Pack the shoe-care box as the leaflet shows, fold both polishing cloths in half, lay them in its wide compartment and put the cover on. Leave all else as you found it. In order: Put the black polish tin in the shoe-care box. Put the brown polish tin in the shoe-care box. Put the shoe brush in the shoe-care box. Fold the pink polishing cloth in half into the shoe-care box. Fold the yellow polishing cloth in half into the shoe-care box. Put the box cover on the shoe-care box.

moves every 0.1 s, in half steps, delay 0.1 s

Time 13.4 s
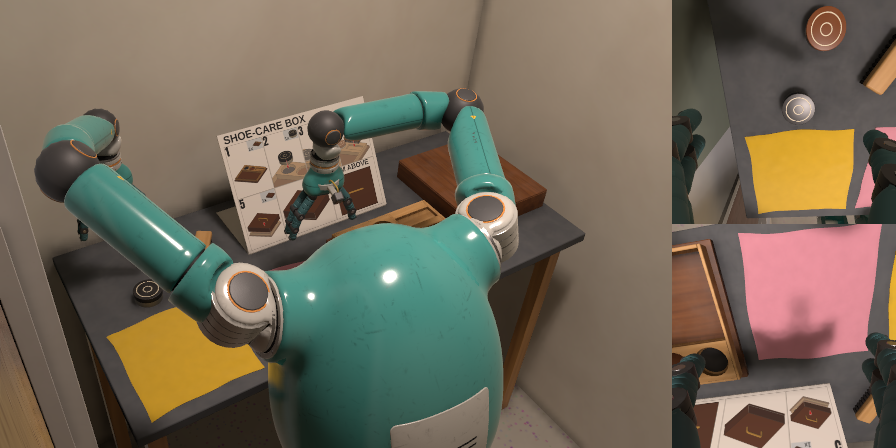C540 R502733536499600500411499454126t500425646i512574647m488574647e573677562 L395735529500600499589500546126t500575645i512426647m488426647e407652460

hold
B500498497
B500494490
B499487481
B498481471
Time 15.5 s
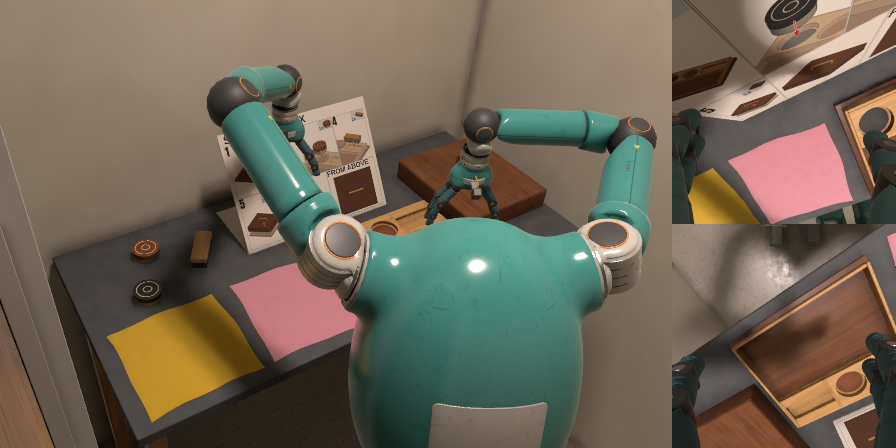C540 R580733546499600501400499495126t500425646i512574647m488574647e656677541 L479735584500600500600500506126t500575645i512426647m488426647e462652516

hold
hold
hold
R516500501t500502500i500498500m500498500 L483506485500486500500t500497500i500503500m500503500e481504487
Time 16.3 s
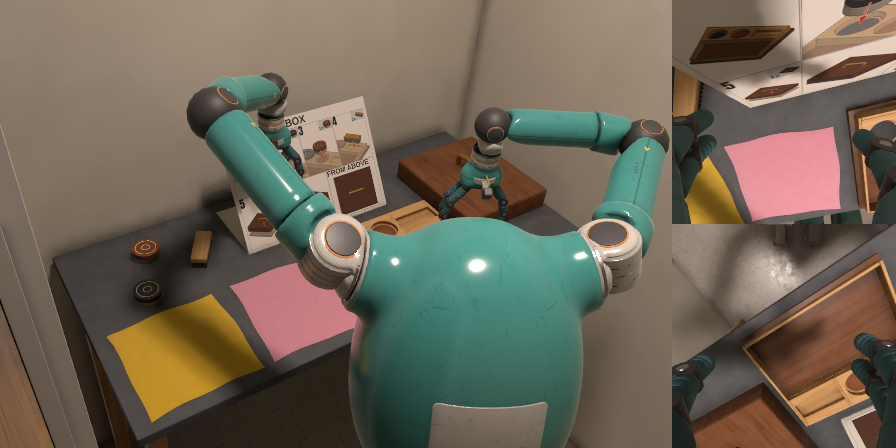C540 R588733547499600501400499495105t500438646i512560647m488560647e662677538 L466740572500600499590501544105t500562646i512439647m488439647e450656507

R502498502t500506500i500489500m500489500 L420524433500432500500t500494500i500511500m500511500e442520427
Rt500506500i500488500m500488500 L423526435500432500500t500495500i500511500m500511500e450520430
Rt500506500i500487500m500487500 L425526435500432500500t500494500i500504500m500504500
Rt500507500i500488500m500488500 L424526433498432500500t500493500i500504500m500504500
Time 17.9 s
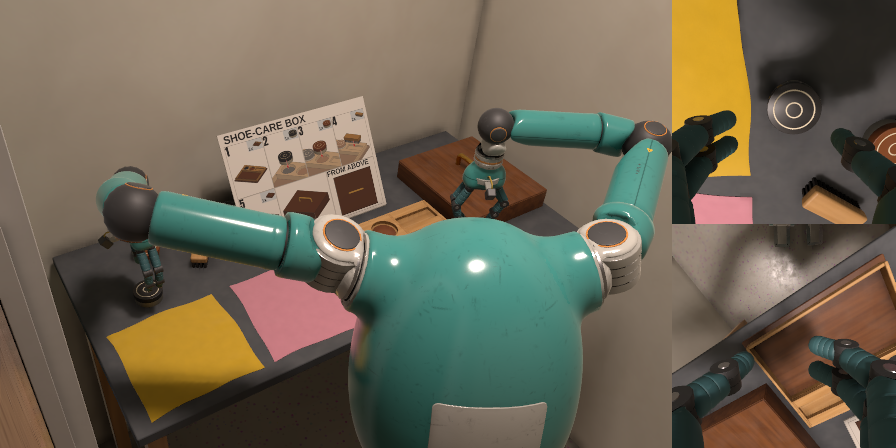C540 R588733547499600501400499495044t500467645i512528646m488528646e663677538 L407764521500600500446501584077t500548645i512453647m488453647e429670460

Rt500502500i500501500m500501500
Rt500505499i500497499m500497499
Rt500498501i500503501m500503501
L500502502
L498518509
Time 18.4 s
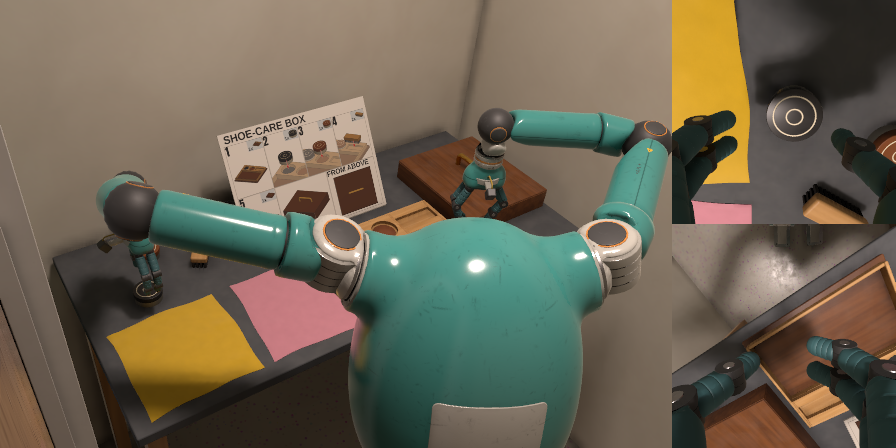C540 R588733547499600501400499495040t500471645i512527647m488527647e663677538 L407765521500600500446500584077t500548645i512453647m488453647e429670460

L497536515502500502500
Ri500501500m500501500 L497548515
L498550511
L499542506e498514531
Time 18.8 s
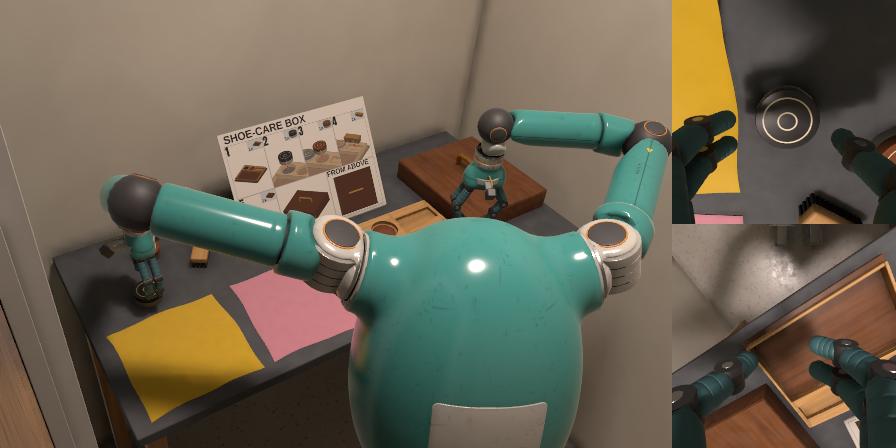C540 R588733547499600501400499495042t500470645i512529647m488529647e663677538 L407775524500600501446499584077t500548645i512453647m488453647e429671469

L498532502t500495500i500504500m500504500e497516515
L500522498t500487500i500512500m500512500
L502512500
Lt500497500i500502500m500502500
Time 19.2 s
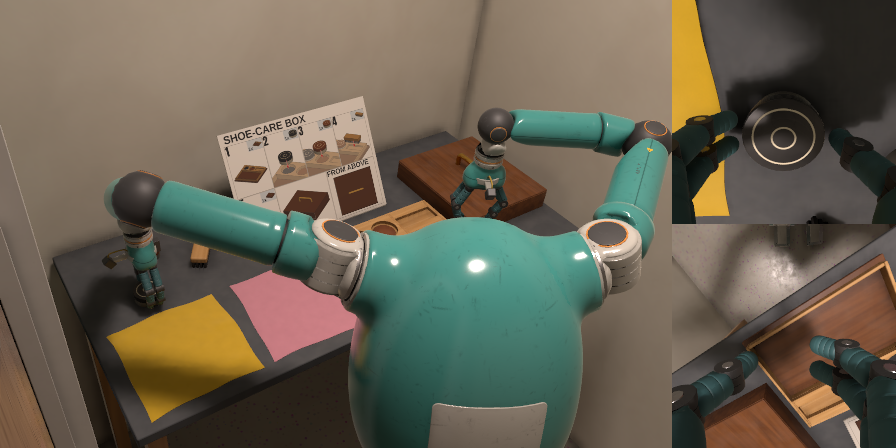C540 R587733547499600501400499495042t500470645i512529647m488529647e663676538 L406780524500600501446499584060t500539645i512461647m488461647e429673471

Lt500492499i500506499m500505499
Lt500482497i500513498m500512498
Lt500476495i500518497m500518497
hold
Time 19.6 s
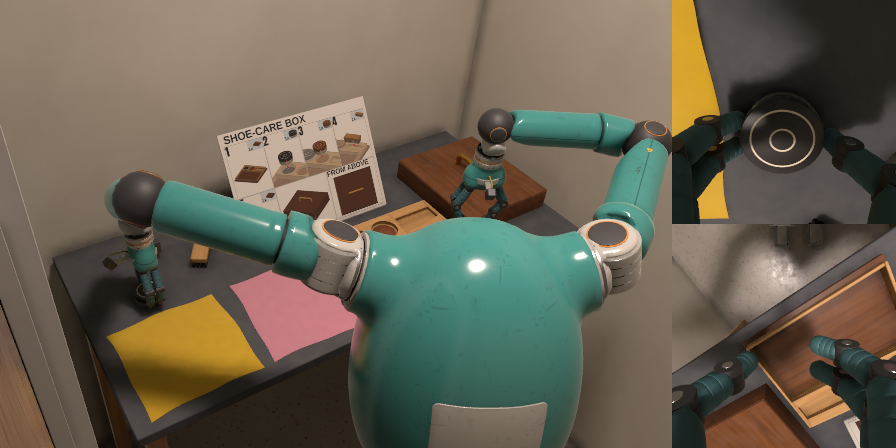C540 R588733547499600501400499495042t500470645i512529647m488529647e663676538 L407780524500600501446499584057t500537645i512462646m488462646e429673471

Lt500475493i500521496m500521496
L500496500t500476494i500520496m500520496
L500472500t500477494
L505444503t500478495i500519497m500519497
L531420513m500518497
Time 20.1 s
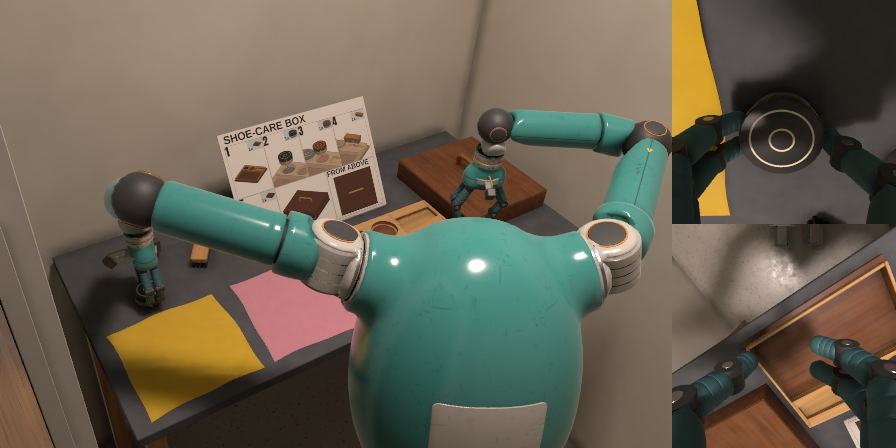C540 R587733547499600501400499495042t500470645i512529647m488529647e663676538 L407774525500600501446499584057t500536645i512462646m488463646e429671468

L561414523t500479495i500518497
L592444538
L615480548498500498500
L626498552
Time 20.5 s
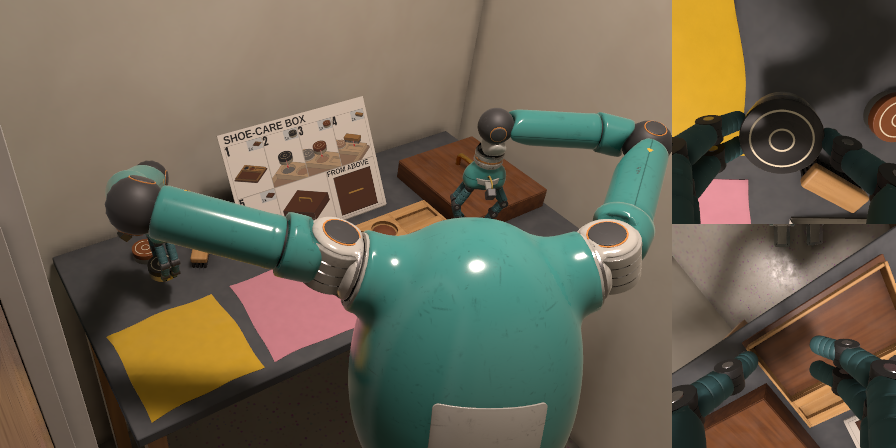C540 R588733547499600501400499495042t500470645i512529647m488529647e663676538 L422762531499600501446499584057t500537645i512462646m488463646e429669466

L626500552
L626498552
L628498552e518494584
L628500552e527492591
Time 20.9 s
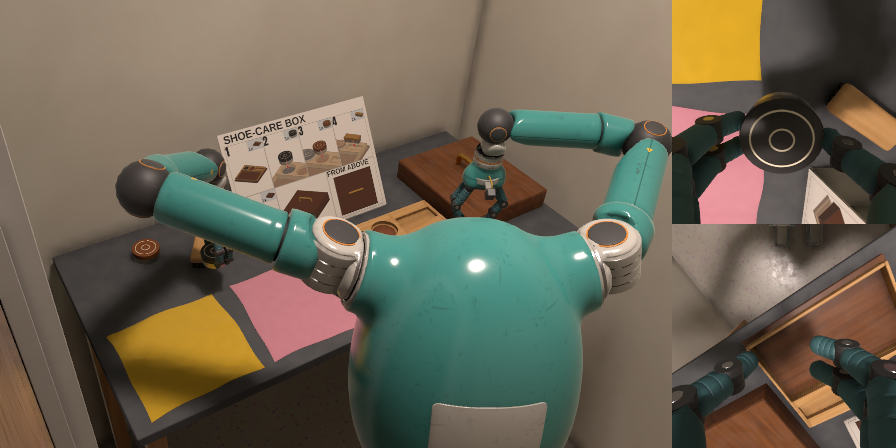C540 R587733547499600501400499495042t500470645i512529647m488529647e663676538 L450761542500600500446500584057t500537645i512462646m488463646e432669481

L626500552e536494595
L625502550500498498500e542500596
L626496552e552498596
L625502548e563502598
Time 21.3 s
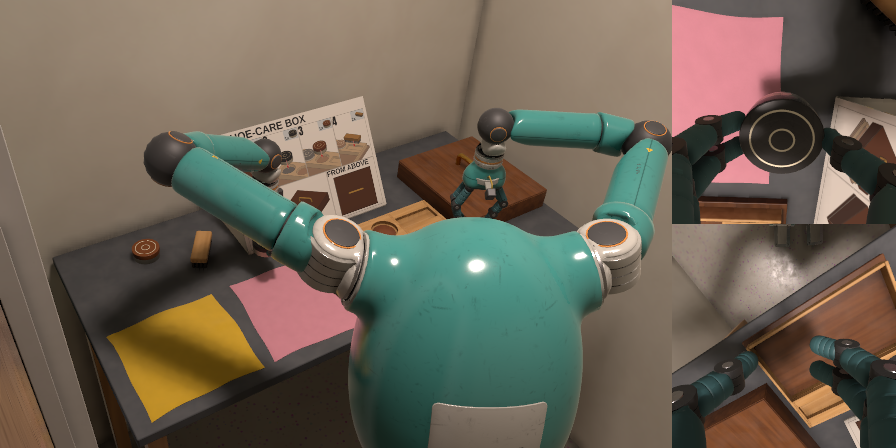C540 R587733547499600501400499495042t500470645i512529647m488529647e663677538 L478761554500600500445500584057t500537645i512462646m488463646e442668503

L628500552
L628504552
L623510548
L610512545500500498500
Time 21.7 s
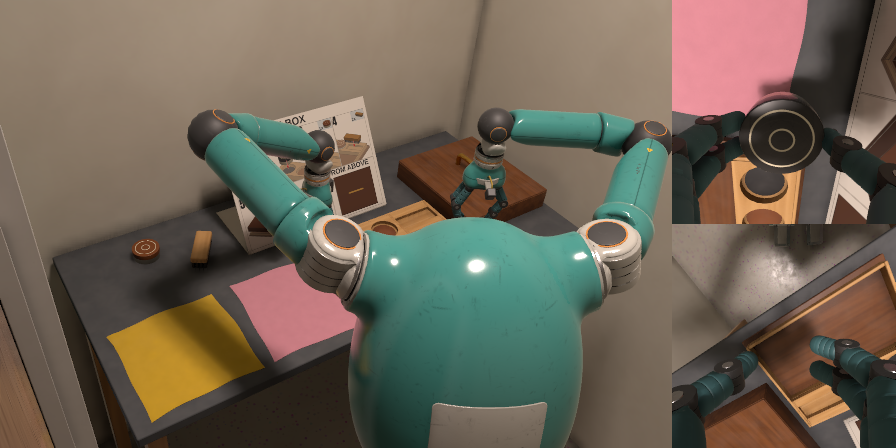C540 R588733547499600501400499495042t500470645i512529647m488529647e663677538 L506762565500600500445500584057t500537645i512462646m488463646e459671523

L597516539e580516556
R500500500 L570518528
L544512516
L520508507
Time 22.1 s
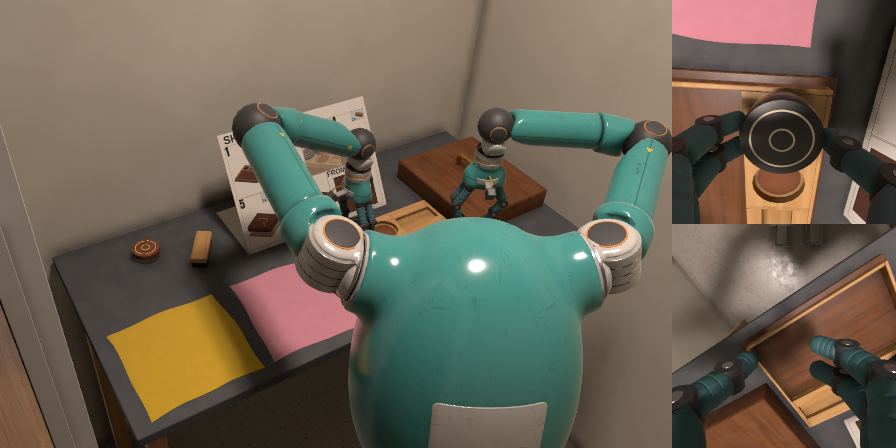C540 R588733547499600501400499495042t500470645i512529647m488529647e663677538 L526766573500600499445501584057t500537645i512462646m488463646e473674532

hold
hold
hold
hold
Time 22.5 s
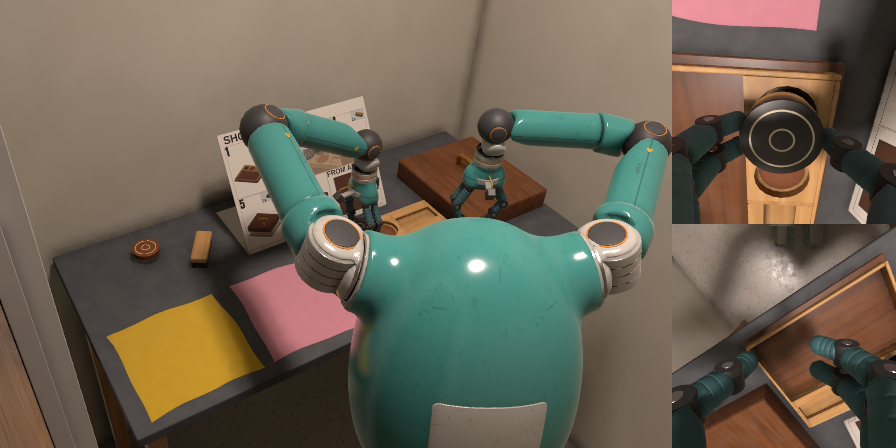C540 R588733547499600501400499495042t500470645i512529647m488529647e663677538 L526766573500600500445500584057t500537645i512462646m488463646e473674532

hold
L499510504
L497522507
L499524504
L500522502t500484497i500513498m500513498
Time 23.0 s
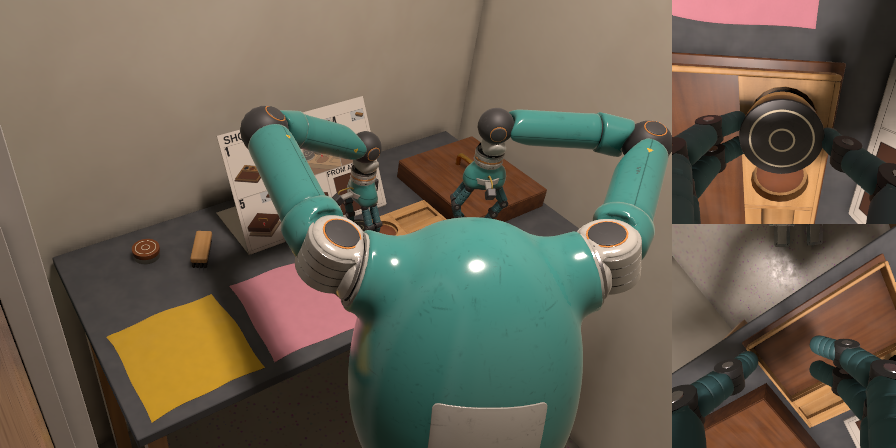C540 R588733547499600501400499495042t500470645i512529647m488529647e663677538 L526770574501600500445500584057t500537645i512462646m488463646e474677533

L500520500t500495500i500505500m500504500
L500516500t500501500i500499500m500499500
L500508500t500502500i500498500m500498500
Lt500503500i500497500m500497500
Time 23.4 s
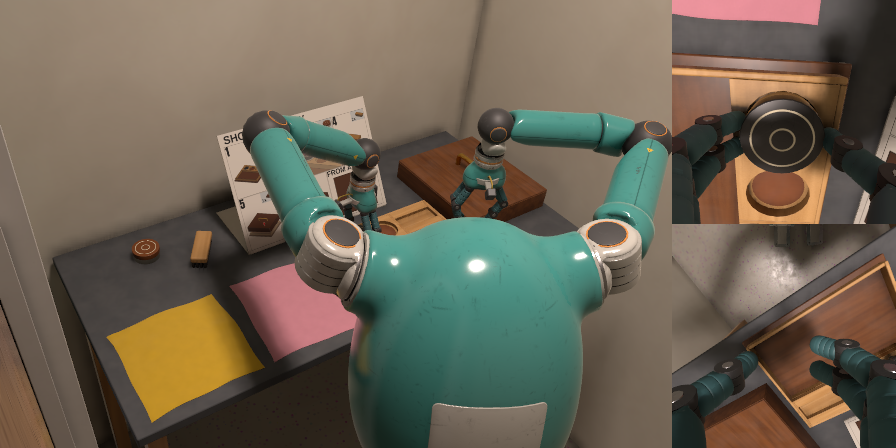C540 R588733547499600501400499495042t500470645i512529647m488529647e663676538 L526773574501600500445500584061t500539646i512460647m488461647e475679534

Lt500504500i500496500m500496500
Lt500506500i500495500m500495500
Li500496500m500497500
L498496500i500498500
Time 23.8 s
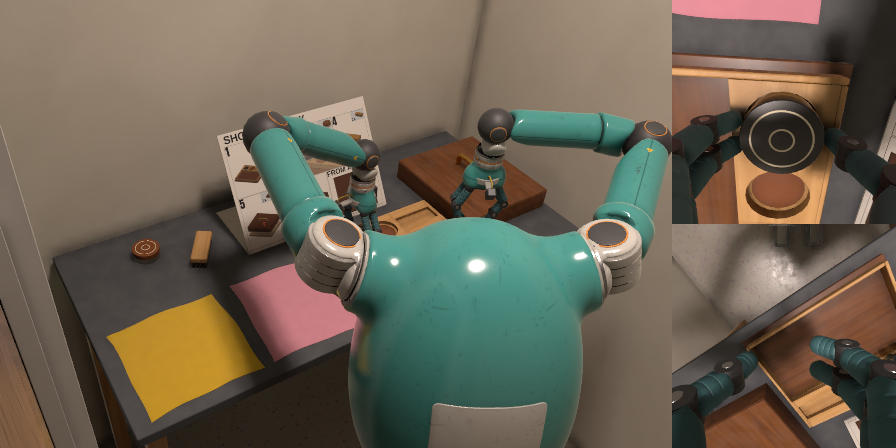C540 R588733547499600501400499495042t500470645i512529647m488529647e663677538 L526773574501600500445500584070t500544646i512456647m488457647e474679534

L493474497t500501500
L484452493t500503500i500497500m500496500
L449448479t500503500
L409458460m500497500
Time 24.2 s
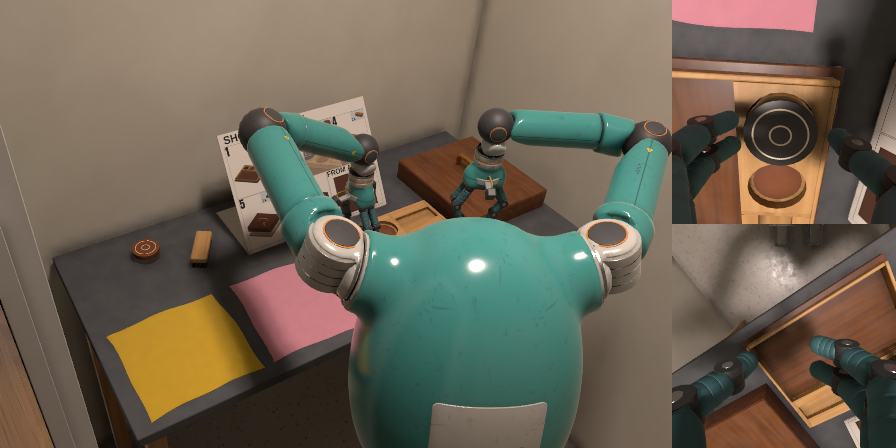C540 R588733547499600501400499495042t500470645i512529647m488529647e663676538 L521765572500600500445500584075t500547646i512454647m488454647e468673530

L385476452
L377494450e415484424
L375502450e422488419
L377500452e427492412
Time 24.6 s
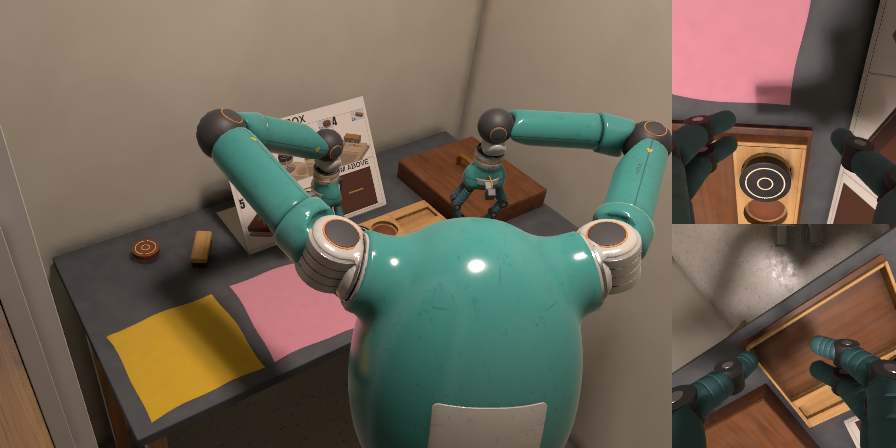C540 R588733547499600501400499495042t500470645i512529647m488529647e663677538 L494762561501600500445500584077t500548646i512453647m488453647e449669512

L374502458e437498414
L372502467498500502500
L370502477
L367502484
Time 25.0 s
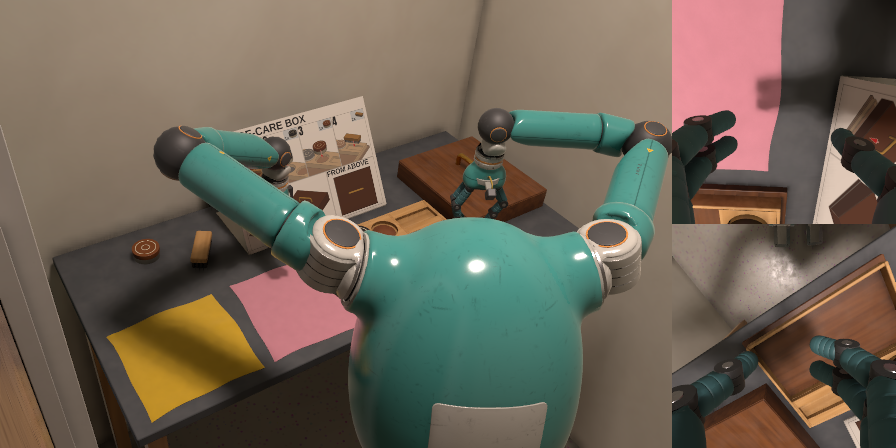C540 R588733547499600501400499495042t500470645i512529647m488529647e663677538 L470762554501600500445501584077t500548646i512453647m488453647e437669494

L366504492
L368506502500502502500
L368506512e496504491
L369506518
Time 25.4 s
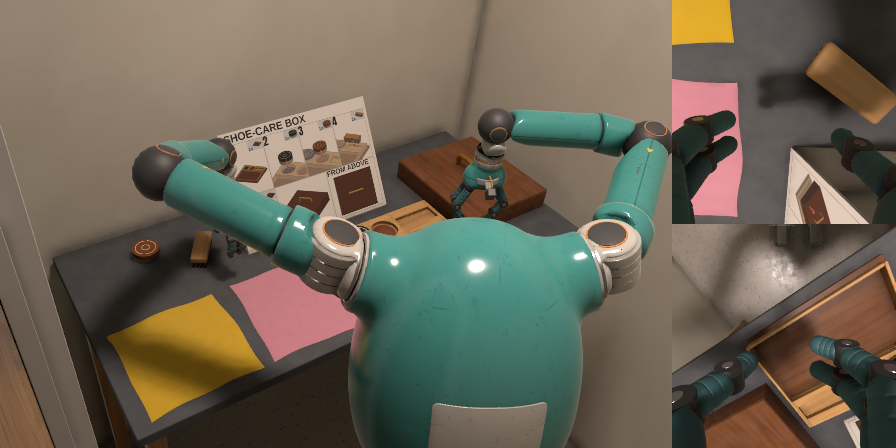C540 R588733547499600501400499495042t500470645i512529647m488529647e663677538 L440764553500600499446501584077t500548646i512453647m488453647e433671487

L372504524
L372508524
L382506524
L400504521502500502500
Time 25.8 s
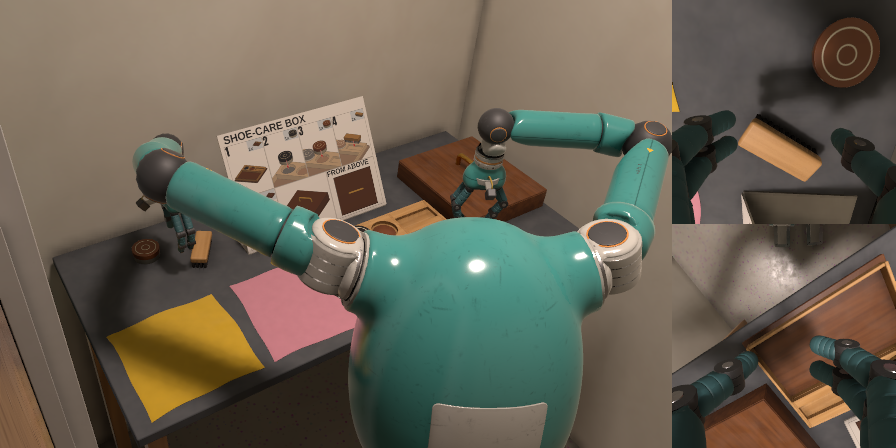C540 R588733547499600501400499495042t500470645i512529647m488529647e663676538 L409765558501600499446501584077t500548646i512453647m488453647e435678495

L425504514
L451502509
L477500506
L492500501
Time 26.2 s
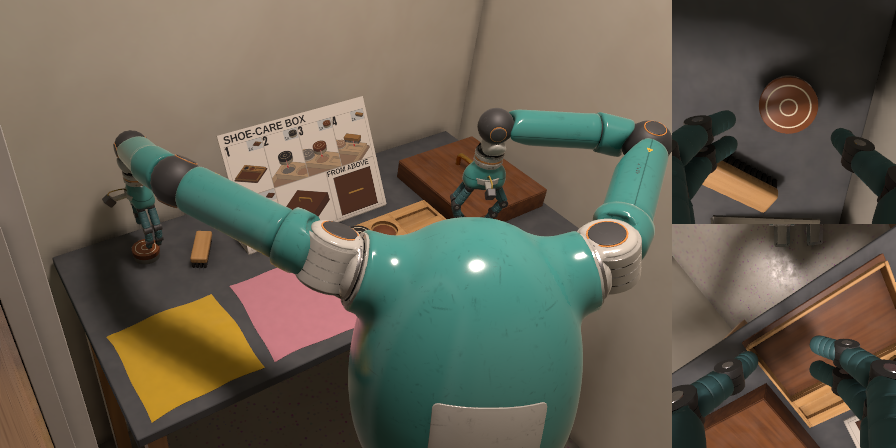C540 R588733547499600501400499495042t500470645i512529647m488529647e663676538 L398766560500600500446500584077t500548646i512453647m488453647e438685501

hold
hold
L498518498
L497536496
L497548496
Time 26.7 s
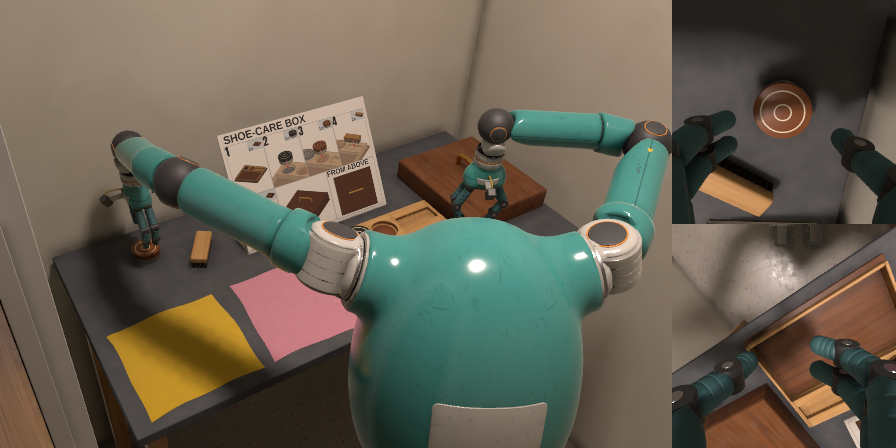C540 R588733547499600501400499495042t500470645i512529647m488529647e663676538 L397768560500600500446500584077t500548646i512453647m488453647e438688502

L498546498
L498540500
L500530500t500495500i500504500m500504500
L500520500t500488500i500512500m500512500
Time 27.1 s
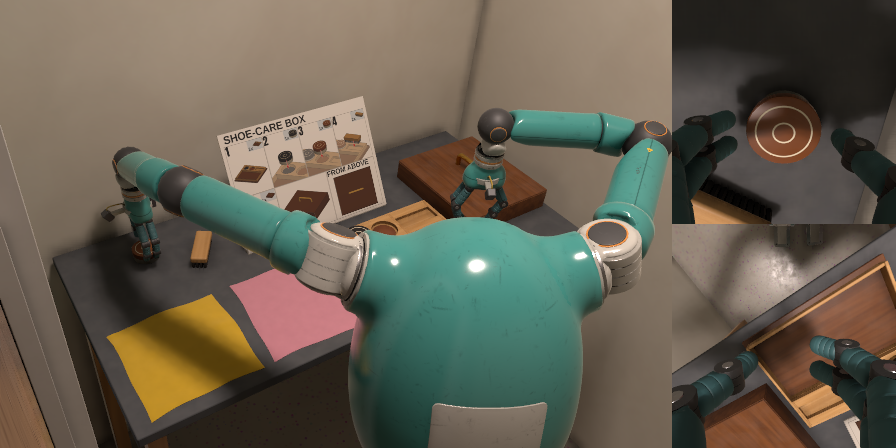C540 R588733547499600501400499495042t500470645i512529647m488529647e663676538 L397778559500600500446500584076t500547646i512453647m488454647e439694504

L500510500t500488500
L500504500t500498500i500502500m500502500
Lt500491498i500506499m500507499
Lt500481496i500513498m500514498
Lt500476494i500518497m500519497
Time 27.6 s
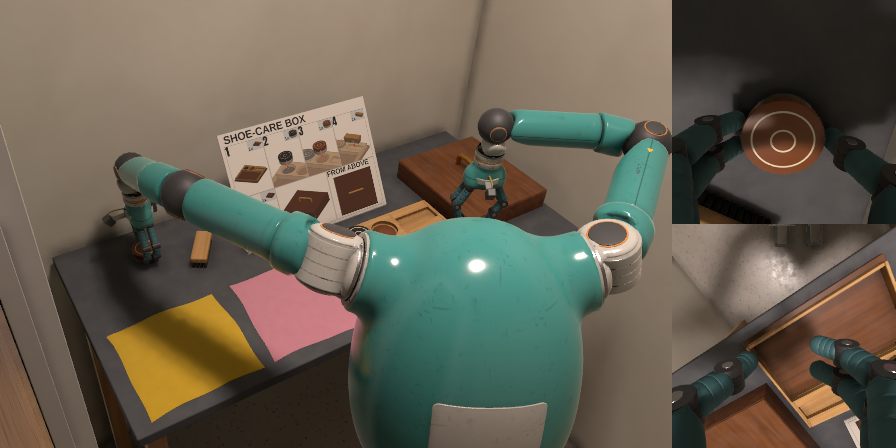C540 R588733547499600501400499495042t500470645i512529647m488529647e663676538 L397780560500600500446500584058t500538645i512462646m488462646e439695504

hold
Lt500475494i500520496m500521496
L500496500t500476494
L500474500t500477495i500519497m500520497
L502444500i500518497
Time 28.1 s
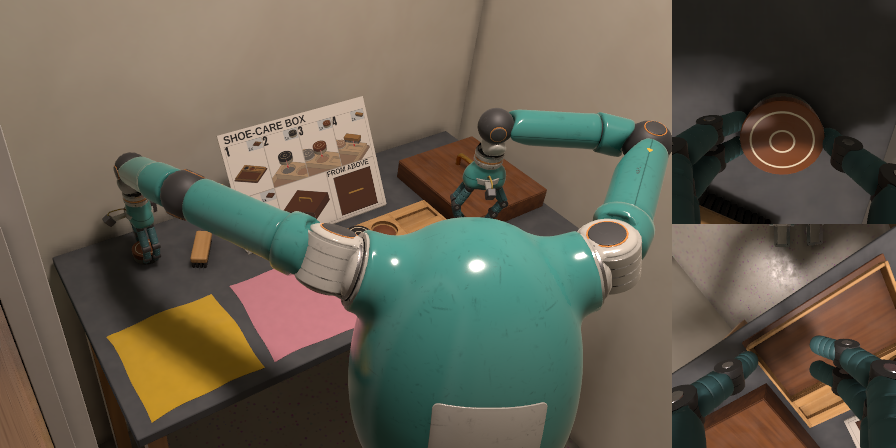C540 R588733547499600501400499495042t500470645i512529647m488529647e663676538 L397779560500600500446500584057t500537645i512463646m488462646e439693503

L522414500t500478495m500519497
L548402497e484410456
L580432495i500517497m500518497
L609472494t500479495
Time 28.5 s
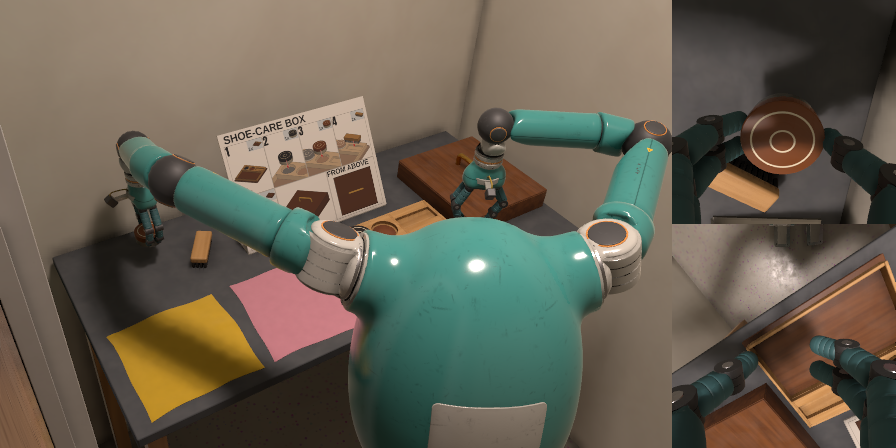C540 R588733547499600501400499495042t500470645i512529647m488529647e663676538 L407760559499600500446499584057t500537645i512463646m488463647e435676494

L626492497
L632498498
L636500497
L635500495
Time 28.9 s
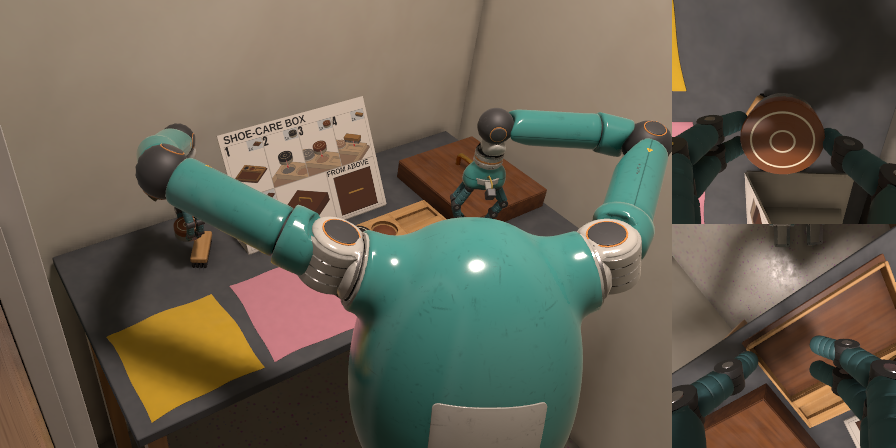C540 R588733547499600501400499495042t500470645i512529647m488529647e663677538 L435759558499600500446499584057t500537645i512463646m488463647e434671490

L634500499e514482522
L635500503
L634500510
L633500516
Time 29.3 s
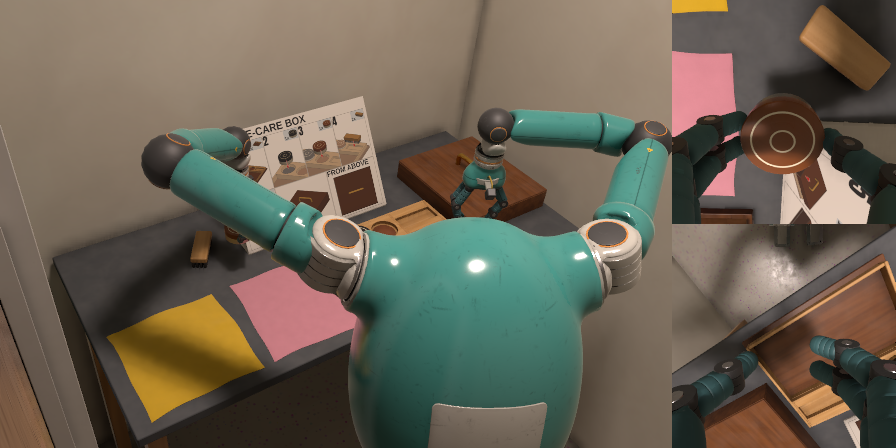C540 R588733547499600501400499495042t500470645i512529647m488529647e663676538 L465759559499600500446499584057t500537645i512463646m488463647e439668497

L631498525
L630498531500500498500e557494579
L629500535e570494583
L628500541
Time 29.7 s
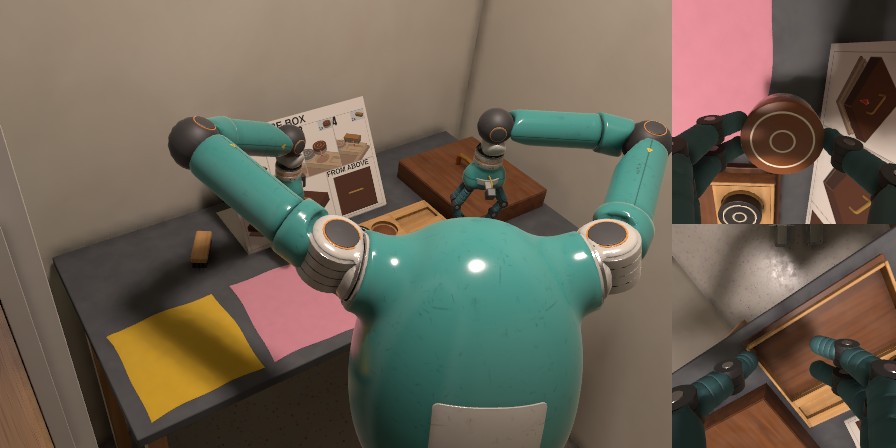C540 R588733547499600501400499495042t500470645i512529647m488529647e663677538 L494759566499600500446500584057t500537645i512463646m488463647e451667514

L626498546
L625502546
L625500546
L625500546
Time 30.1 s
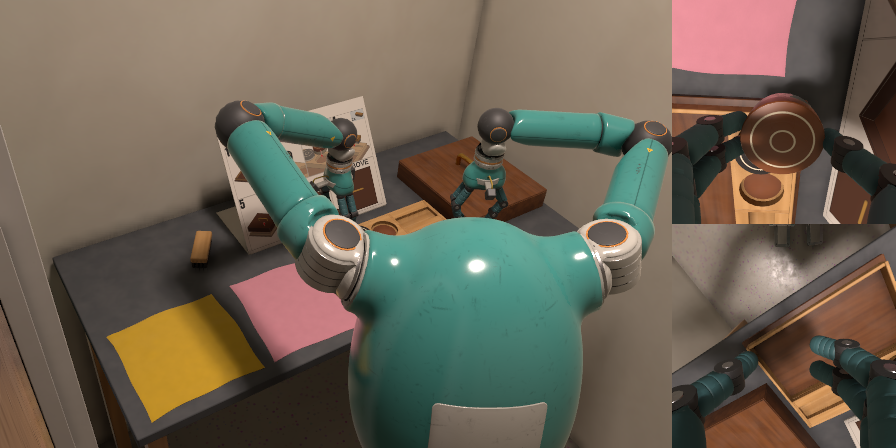C540 R588733547499600501400499495042t500470645i512529647m488529647e663677538 L522759576500600500446500584057t500537645i512463646m488463647e471670530

L612508542e598520547
L594522535e590526536
L559532524e559528522
L527534511
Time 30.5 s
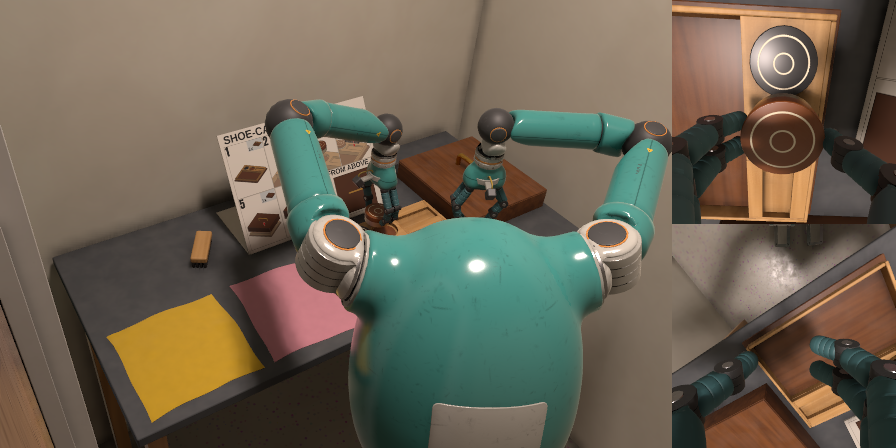C540 R588733547499600501400499495042t500470645i512529647m488529647e663676538 L541762583499600500446500584057t500537645i512463646m488463647e490676539

L507524503
L500508500
hold
hold
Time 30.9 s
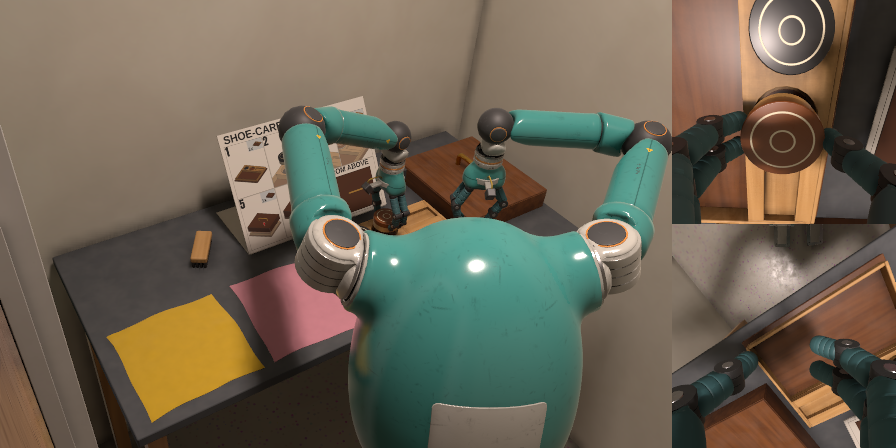C540 R588733547499600501400499495042t500470645i512529647m488529647e663677538 L543767584500600500446500584057t500537645i512463646m488463647e491678539

L498510502
L497520505
L499524504
L500522502t500484497i500512498m500513498
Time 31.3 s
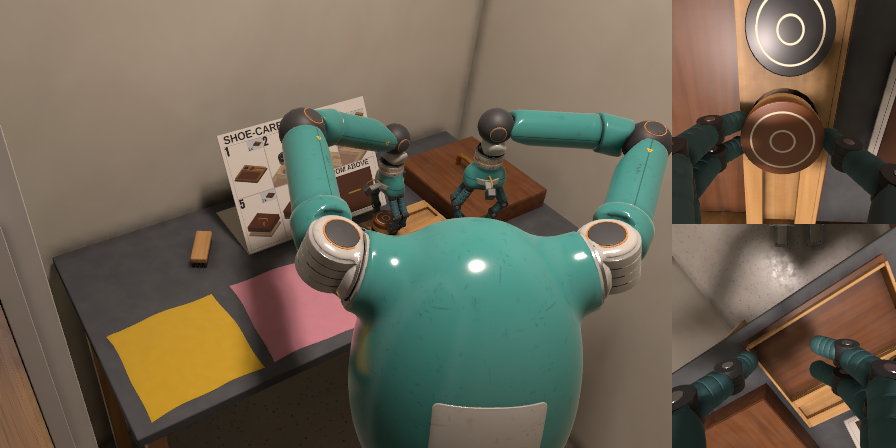C540 R588733547499600501400499495042t500470645i512529647m488529647e663677538 L543770585500600500446500584057t500537645i512463646m488463647e492680540

L500518500t500495500i500504500m500505500
L500516500t500501500i500499500m500499500
L500510500t500502500i500498500m500498500
Lt500503500i500497500m500497500
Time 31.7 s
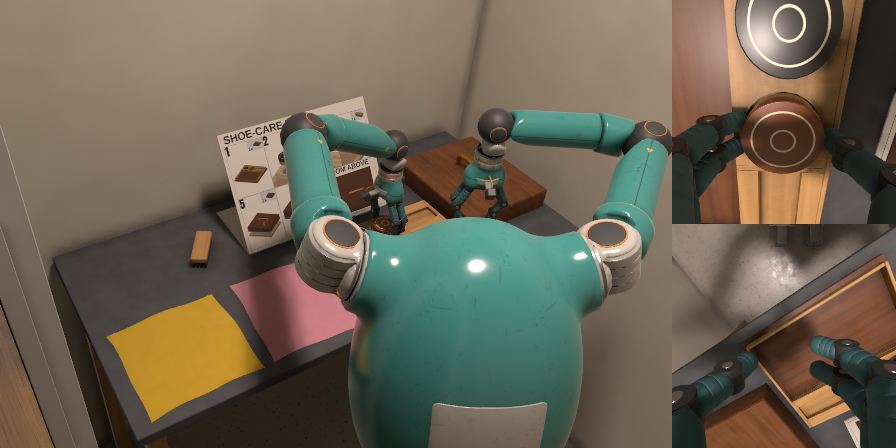C540 R588733547499600501400499495042t500470645i512529647m488529647e663677538 L543773585500600500446499584060t500539645i512462647m488461647e493682540

Lt500504500i500496500m500496500
Lt500506500i500494500m500494500
Lt500504500i500494500m500493500
Li500494500
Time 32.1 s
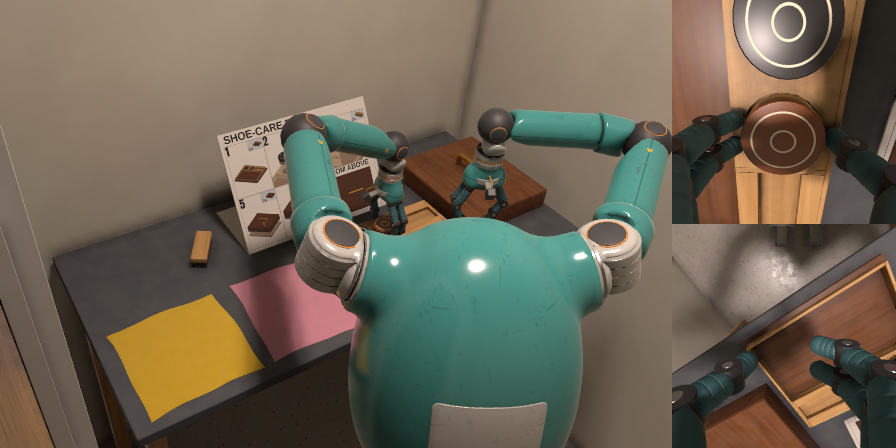C540 R588733547499600501400499495042t500470645i512529647m488529647e663677538 L543773585500600500446500584071t500545645i512457647m488457647e493683540

L498496500m500495500
L495474497m500500499
L484450493500498500500t500496500i500504500m500504500
L447448477500486500500t500495500m500510500
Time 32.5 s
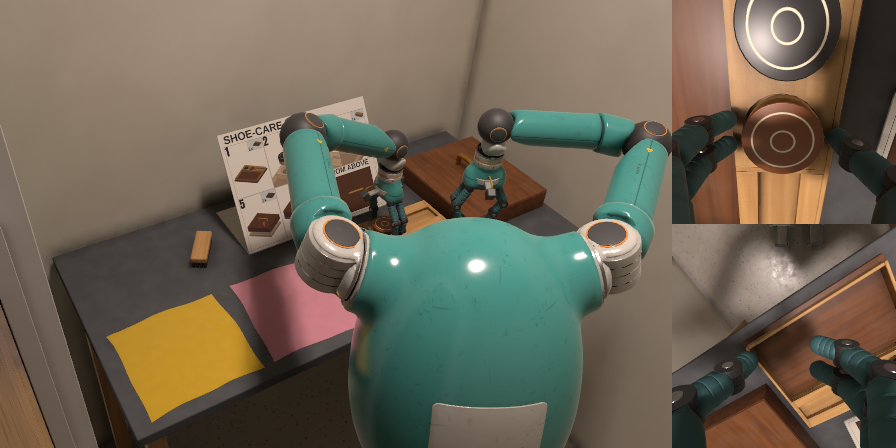C540 R588733547499600501400499495042t500470645i512529647m488529647e663677538 L541768584500600500446499584073t500545645i512454647m488454646e490679539

L411458458500474500500t500495500i500505500m500505500
L388478446500468500500t500496500i500505500m500505500
L382492443498466498500i500505500m500503500
L380500443498466500500t500499500i500501500m500501500e405474436
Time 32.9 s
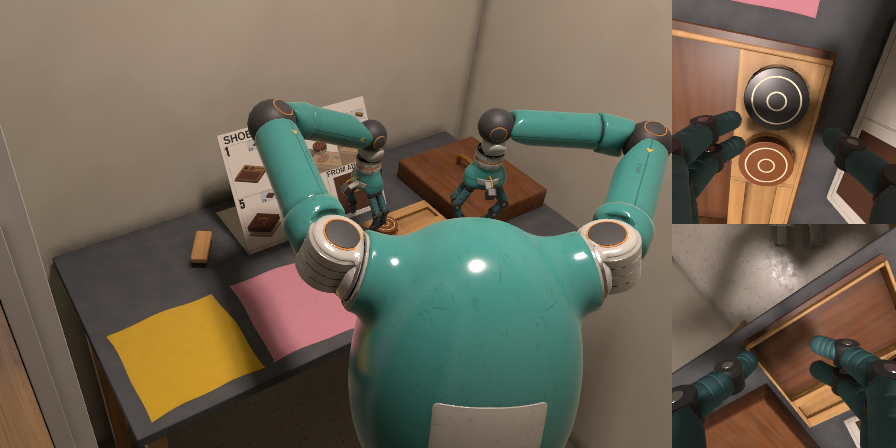C540 R587733547499600501400499495042t500470645i512529647m488529647e663677538 L518762573500600500428500569061t500539645i512460647m488461647e468670529

L380500445498466500500t500494500i500504500m500505500e412476431
L379500449498466500500t500499500i500502500m500501500e417486426
L375502454498466500500t500495500i500505500m500504500e422494421
L371500465500466500500t500502500i500501500m500499500e432496419
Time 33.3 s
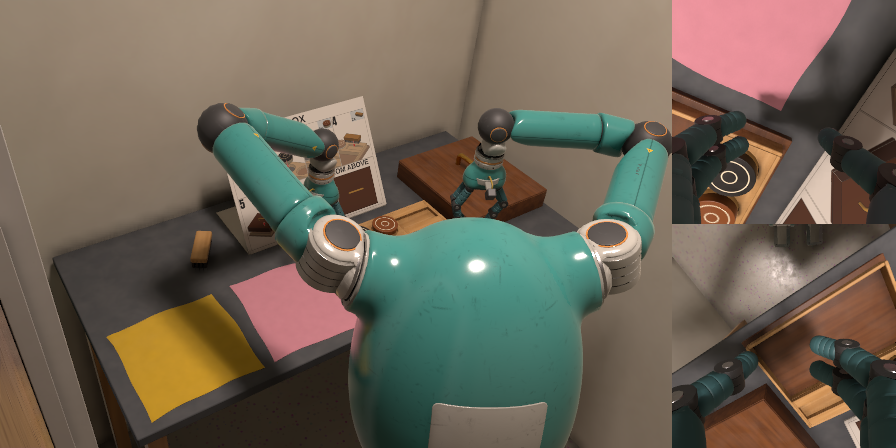C540 R588733547499600501400499495042t500470645i512529647m488529647e663676538 L491762562500600500412500548056t500536645i512463647m488464647e449666512

L369506472498466500500
L369502484498466502500m500499500
L367504494498466502500
L367504506500468500500
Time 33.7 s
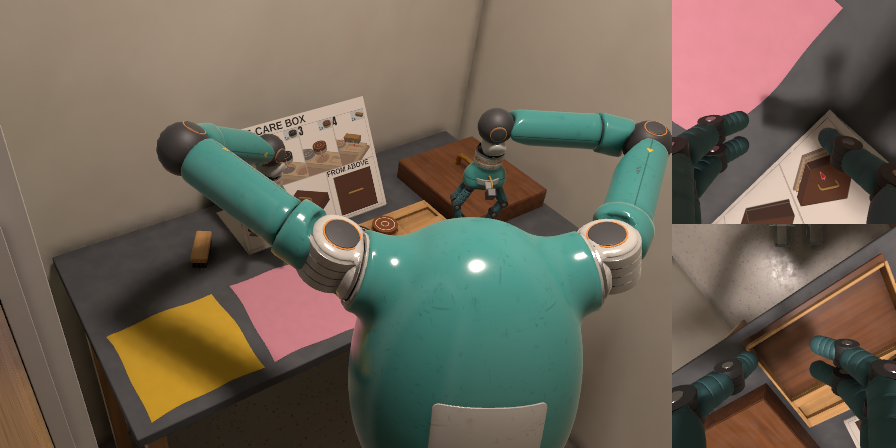C540 R588733547499600501400499495042t500470645i512529647m488529647e663677538 L466763557500600499404500527057t500538645i512464647m488463647e439668497

L370504514500470500500
L384504520500472502500e496512501
L402504522500476502500e502510512
L431502521500482500500
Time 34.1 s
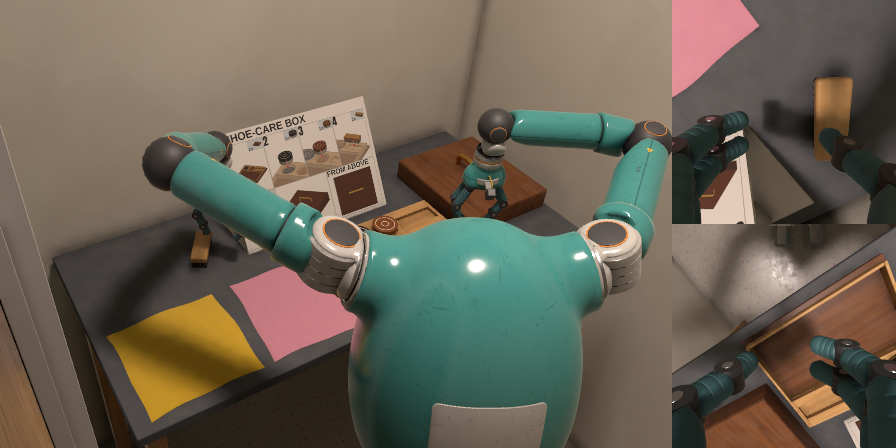C540 R587733547499600501400499495042t500470645i512529647m488529647e663677538 L439764560500600499400500504057t500538645i512463647m488463647e437671495

L454502513500488500500
L479500506
L494502501
hold
